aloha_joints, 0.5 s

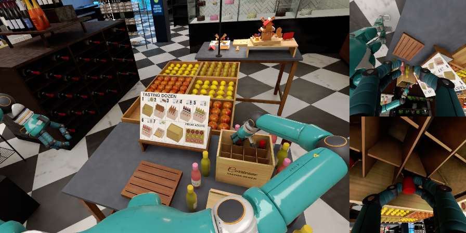R joints 77 95 -85 97 95 -47 -75, 504 -464 184, 41 6 -91, -11 99 2, 17, tips 0 -17 144, 12 18 146, -12 17 146. L joints 114 91 -90 87 -42 89 23, 436 316 427, 1 -49 -87, 100 1 1, 26, tips 0 22 146, 12 -21 147, -12 -21 147. Torso joints 485. Base. Camera -132 -125 902, 79 -2 -61, -11 -99 -11
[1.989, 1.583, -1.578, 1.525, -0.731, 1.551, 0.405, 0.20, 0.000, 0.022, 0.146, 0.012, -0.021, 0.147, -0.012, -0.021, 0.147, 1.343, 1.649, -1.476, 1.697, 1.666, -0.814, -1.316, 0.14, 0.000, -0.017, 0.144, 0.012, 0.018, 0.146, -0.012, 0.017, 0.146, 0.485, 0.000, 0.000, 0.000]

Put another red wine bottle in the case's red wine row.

[1.988, 1.582, -1.578, 1.525, -0.731, 1.551, 0.405, 0.21, 0.000, 0.022, 0.146, 0.012, -0.021, 0.147, -0.012, -0.021, 0.147, 1.342, 1.646, -1.476, 1.695, 1.666, -0.814, -1.315, 0.15, 0.000, -0.019, 0.144, 0.012, 0.019, 0.146, -0.012, 0.019, 0.146, 0.485, 0.000, 0.000, 0.000]
